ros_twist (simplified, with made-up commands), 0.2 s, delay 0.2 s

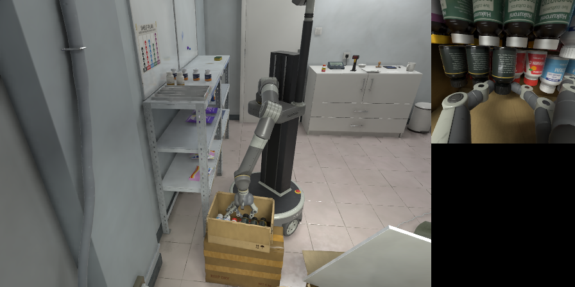R 473 261 459, -7 7 -100, 63 -77 -10, 31, tips 0 -29 176, 30 120 162, 0 25 178, -30 119 162. Base. Camera 1325 1140 1577, -53 -72 -46, -80 60 -3

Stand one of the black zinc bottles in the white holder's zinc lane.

twist: {linear: {x: 0.043, y: 0.036, z: 0.196}, angular: {x: -0.26, y: 0.03, z: 0.02}}
gripper: {position: 0.016}
thumb: {thumb_x: 0.000, thumb_y: 0.000, thumb_z: 0.000}
index: {index_x: 0.000, index_y: 0.000, index_z: 0.000}
middle: {middle_x: 0.000, middle_y: 0.000, middle_z: 0.000}
ring: {ring_x: 0.000, ring_y: 0.000, ring_z: 0.000}
cmd_vel: {linear: {x: 0.000, y: 0.000}, angular: {z: 0.00}}
